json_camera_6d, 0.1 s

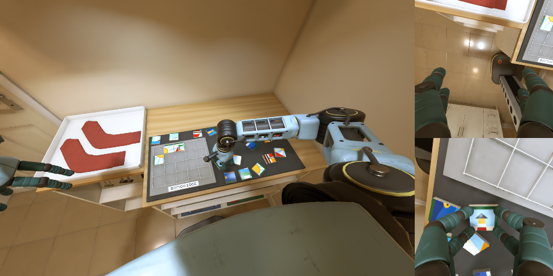R 64 110 640, 0 57 82, -56 -68 48, 29, tips 19 -23 130, 19 22 130, -19 22 130, -19 -23 130. L -421 125 339, 0 58 82, 93 -30 21, 112, tips 19 66 131, 19 -66 131, -19 -66 131, -19 66 131. Base. Camera 631, 0 -58 -82
{"right": {"position": [0.064, 0.110, 0.640], "rotation": [-0.832, 0.454, -0.319, -0.555, -0.681, 0.477], "gripper": 0.029, "thumb": [0.019, -0.023, 0.130], "index": [0.019, 0.022, 0.130], "middle": [-0.019, 0.022, 0.130], "ring": [-0.019, -0.023, 0.130]}, "left": {"position": [-0.421, 0.125, 0.339], "rotation": [-0.369, -0.758, 0.538, 0.930, -0.300, 0.214], "gripper": 0.112, "thumb": [0.019, 0.066, 0.131], "index": [0.019, -0.066, 0.131], "middle": [-0.019, -0.066, 0.131], "ring": [-0.019, 0.066, 0.131]}, "base": [0.000, 0.000, 0.000]}

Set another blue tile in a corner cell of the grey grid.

{"right": {"position": [0.048, 0.082, 0.630], "rotation": [-0.958, 0.236, -0.165, -0.288, -0.783, 0.551], "gripper": 0.014, "thumb": [0.019, -0.017, 0.129], "index": [0.019, 0.012, 0.128], "middle": [-0.019, 0.012, 0.128], "ring": [-0.019, -0.013, 0.128]}, "left": {"position": [-0.421, 0.125, 0.338], "rotation": [-0.369, -0.758, 0.538, 0.930, -0.301, 0.213], "gripper": 0.112, "thumb": [0.019, 0.066, 0.131], "index": [0.019, -0.066, 0.131], "middle": [-0.019, -0.066, 0.131], "ring": [-0.019, 0.066, 0.131]}, "base": [0.000, 0.000, 0.000]}
